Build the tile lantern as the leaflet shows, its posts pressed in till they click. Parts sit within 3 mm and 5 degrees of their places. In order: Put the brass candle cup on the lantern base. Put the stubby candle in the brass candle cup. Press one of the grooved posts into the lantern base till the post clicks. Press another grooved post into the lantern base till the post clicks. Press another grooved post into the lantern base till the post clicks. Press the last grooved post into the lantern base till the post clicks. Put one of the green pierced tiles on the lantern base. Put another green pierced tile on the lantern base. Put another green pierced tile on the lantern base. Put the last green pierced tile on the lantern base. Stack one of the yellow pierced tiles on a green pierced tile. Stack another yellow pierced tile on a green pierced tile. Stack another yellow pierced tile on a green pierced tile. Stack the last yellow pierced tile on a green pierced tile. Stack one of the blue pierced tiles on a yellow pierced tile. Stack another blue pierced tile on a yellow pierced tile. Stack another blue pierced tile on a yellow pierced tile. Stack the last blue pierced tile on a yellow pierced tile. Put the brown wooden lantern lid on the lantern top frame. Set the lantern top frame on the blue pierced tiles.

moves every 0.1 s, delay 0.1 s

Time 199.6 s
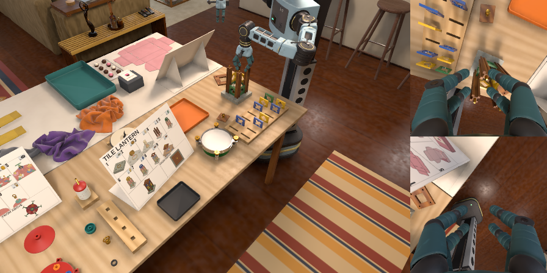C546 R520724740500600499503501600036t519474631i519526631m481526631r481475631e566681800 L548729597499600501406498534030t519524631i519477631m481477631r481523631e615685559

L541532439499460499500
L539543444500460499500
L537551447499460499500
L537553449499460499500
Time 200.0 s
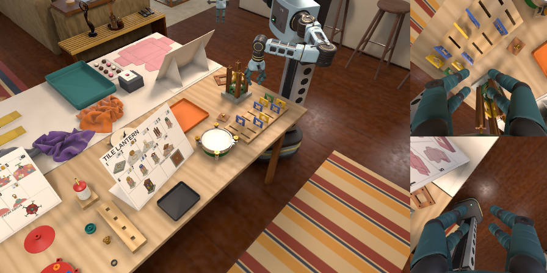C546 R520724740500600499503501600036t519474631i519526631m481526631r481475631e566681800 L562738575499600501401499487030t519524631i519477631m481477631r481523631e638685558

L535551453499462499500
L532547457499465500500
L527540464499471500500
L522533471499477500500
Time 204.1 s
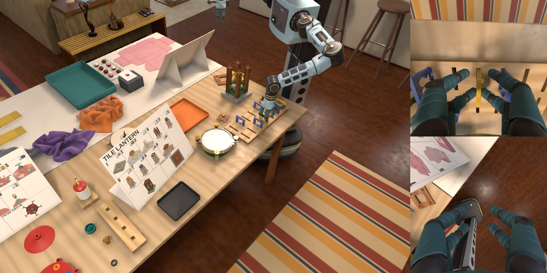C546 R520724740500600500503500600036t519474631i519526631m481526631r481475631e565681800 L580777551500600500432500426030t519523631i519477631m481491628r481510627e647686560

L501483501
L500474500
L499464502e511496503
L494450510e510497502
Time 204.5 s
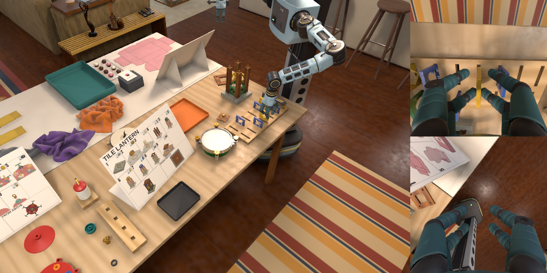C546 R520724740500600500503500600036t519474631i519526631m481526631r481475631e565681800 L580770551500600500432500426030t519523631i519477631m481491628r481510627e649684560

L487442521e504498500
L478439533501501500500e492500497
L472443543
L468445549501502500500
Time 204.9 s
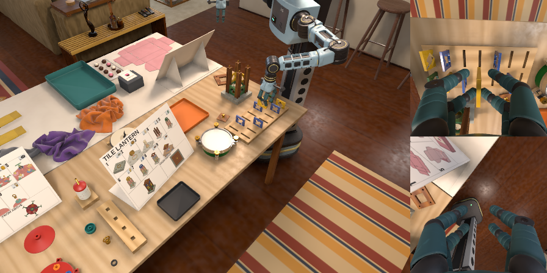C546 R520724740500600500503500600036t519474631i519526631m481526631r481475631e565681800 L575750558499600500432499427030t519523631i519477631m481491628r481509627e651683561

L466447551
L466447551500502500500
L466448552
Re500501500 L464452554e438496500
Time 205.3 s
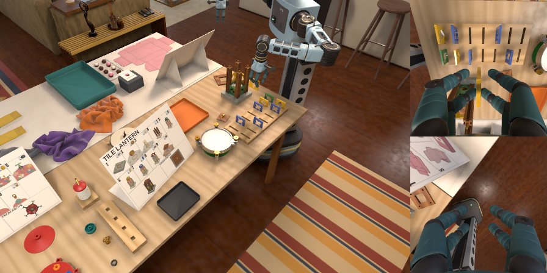C546 R520724740500600500503500600036t519474631i519526631m481526631r481475631e565681800 L563732575499600499431499428030t519523631i519477631m481491628r481509627e640684558

L462460557501501500500e433492506
L461472558501502499500
L463484556
L468492549500501500500
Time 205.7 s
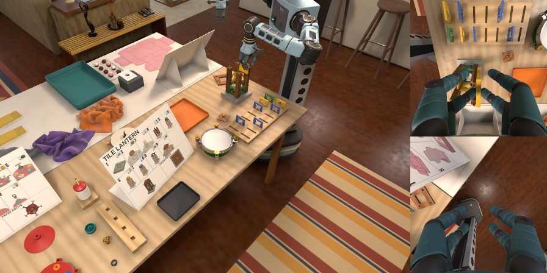C546 R520724740500600500503500600036t519474631i519526631m481526631r481475631e565681800 L549719594500600500430500429030t519524631i519477631m481491628r481509627e618682559

L475497540
L484502526
L492506514
L498508505
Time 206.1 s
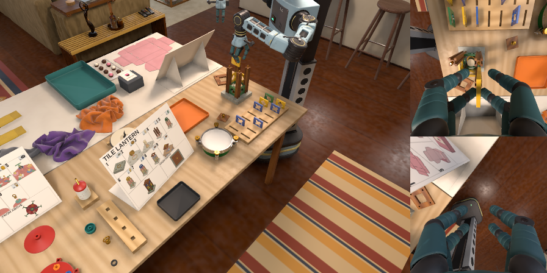C546 R519724740500600500503500600036t519474631i519526631m481526631r481475631e566681800 L540718607501600499429500429030t519523631i519477631m481491628r481509627e602682564

L500508501
L501506500
L501504500
hold
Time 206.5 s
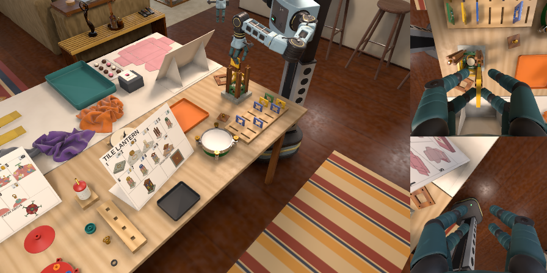C546 R520724740500600500503500600036t519474631i519526631m481526631r481475631e566681800 L540721608500600500429500429030t519524631i519477631m481491628r481509627e601683565

L501501500
hold
hold
hold
hold
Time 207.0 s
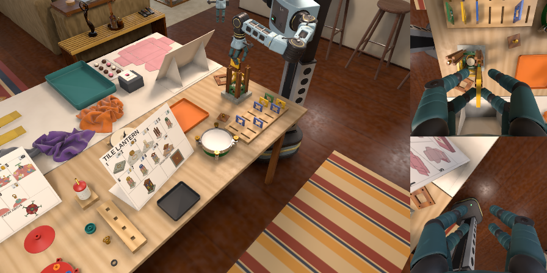C546 R520724740500600500503500600036t519474631i519526631m481526631r481475631e566681800 L539722608500600500429500429030t519524631i519477631m481491628r481509627e601683565

hold
L502504501
L502510501
L502514501
L501514500
L501512499
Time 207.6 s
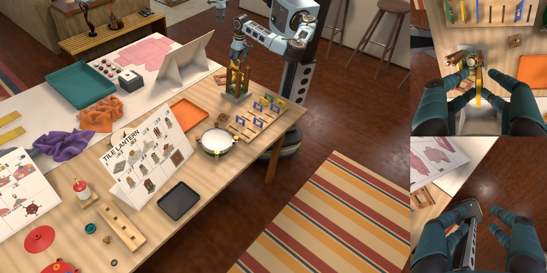C546 R520724740500600500503500600036t519474631i519526631m481526631r481475631e566681800 L540724608500600500429500429030t519523631i519477631m481491628r481509627e601684564

L501509499
L502506500
hold
hold
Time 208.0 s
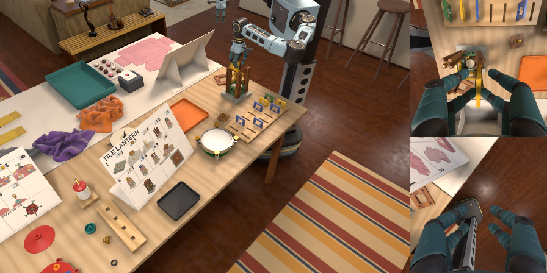C546 R520724740500600500503500600036t519474631i519526631m481526631r481475631e566681800 L540728608500600500429500429030t519523631i519477631m481491628r481509627e601685564

L501499500
hold
L501500500
L501507500
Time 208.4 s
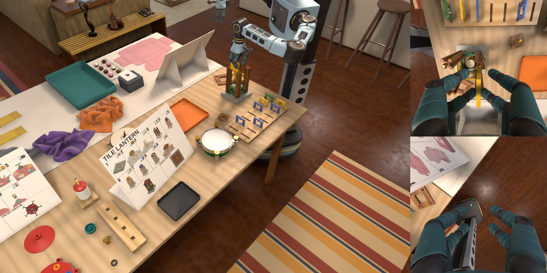C546 R520724740500600500503500600036t519474631i519526631m481526631r481475631e566681800 L540728608500600500429500429030t519523631i519477631m481491628r481509627e601685564

L501515500
L500525499
L500531499
L500538499
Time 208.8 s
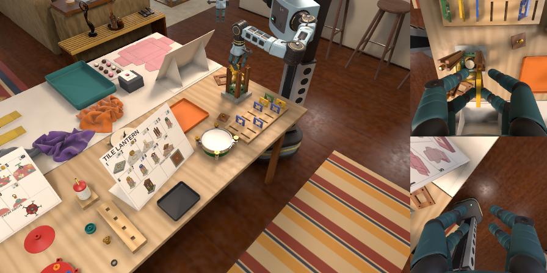C546 R520724740500600500503500600036t519474631i519526631m481526631r481475631e566681800 L539733608500600500429500429030t519524631i519477631m481491628r481509627e602687564

L501540500
L501541500
L502539500
L501531500
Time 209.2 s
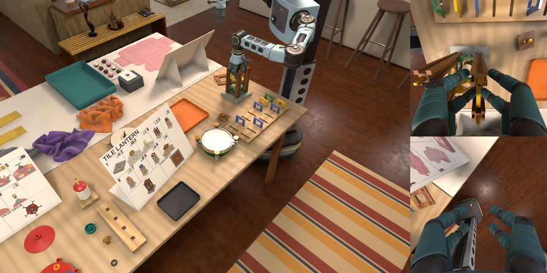C546 R520724740500600500503500600036t519474631i519526631m481526631r481475631e566681800 L539747608500600500429500429030t519523631i519477631m481491628r481509627e602692564

L502522500
L501511500
hold
hold
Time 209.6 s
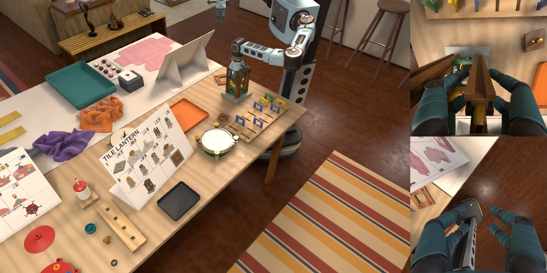C546 R520724740500600500503500600036t519474631i519526631m481526631r481475631e566681800 L539756608500600500429500429030t519523631i519477631m481491628r481509627e602695565

hold
Lm500512494r500488494
Lm500504498r500496498
Lt500501500i500499500m500499500r500501500
L501498500m500498500r500502500
L501490500i500499500e499492499
L501479500i500501500e499491499
L501462500i500501500e501485497
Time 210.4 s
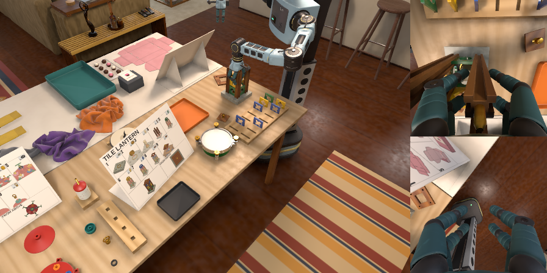C546 R520724740500600500503500600036t519474631i519526631m481526631r481475631e566681800 L539755608500600500429500429032t519524631i519476631m481488628r481512628e602694565

L502448500501500500500m500493502r500506502
L507439497t500499500m500491502r500509503
L516439492m500490503r500510503
L535457482i500499500m500493502
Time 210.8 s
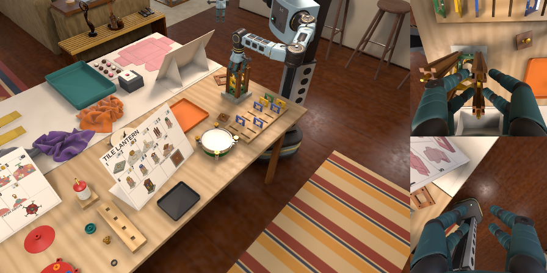C546 R520724740500600500503500600036t519474631i519526631m481526631r481475631e566681800 L540740608499600500429500429031t519524631i519477631m481484629r481515629e603689564

L552478472r500505501
L565495466500499499500
L568504464m500498500
L564519467
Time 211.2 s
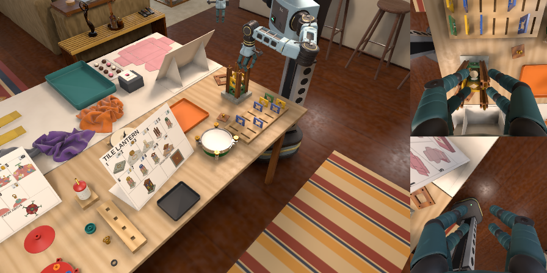C546 R520724740500600499503501600036t519474631i519526631m481526631r481475631e566681800 L554729600499600500429499429031t519523631i519476631m481478631r481523631e619685559

L556534471500499499500
L547550477
L539558481500499499500
L530560485
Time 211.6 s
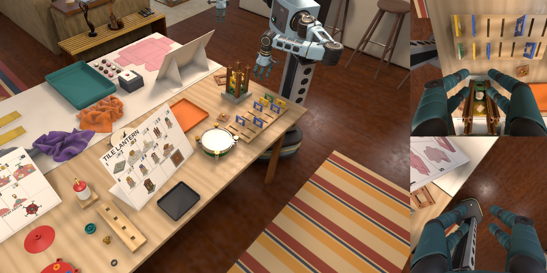C546 R520724740500600499503500600036t519474631i519526631m481526631r481475631e565681800 L574739590499600501430500428031t519523631i519476631m481476631r481523631e645684559

L523557489
L515549493499499500500
L510540496
L505528499
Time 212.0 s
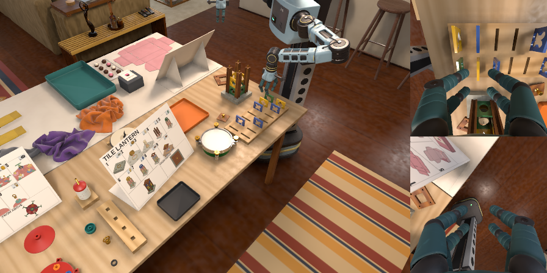C546 R520724740500600500503500600036t519474631i519526631m481526631r481475631e565681800 L583759585500600501431500428031t519523631i519476631m481476631r481523631e653683561

L503519500500500500500
L501512500
L501509500
L500506501
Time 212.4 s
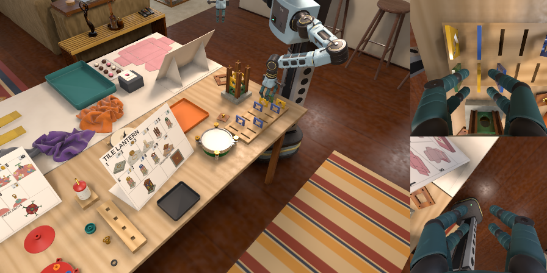C546 R520724740500600500503500600036t519474631i519526631m481526631r481475631e565681800 L584768585500600501431500428031t519523631i519476631m481476631r481523631e651684561

L501504501
hold
hold
L501500500
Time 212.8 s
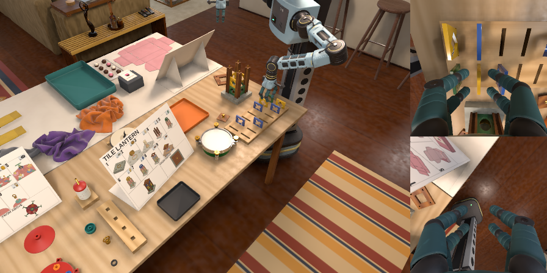C546 R520724740500600500503500600036t519474631i519526631m481526631r481475631e565681800 L584770585500600501431500428031t519523631i519476631m481476631r481523631e650684560

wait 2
L501508500
L501516500500501500500
L501521500
L501519500
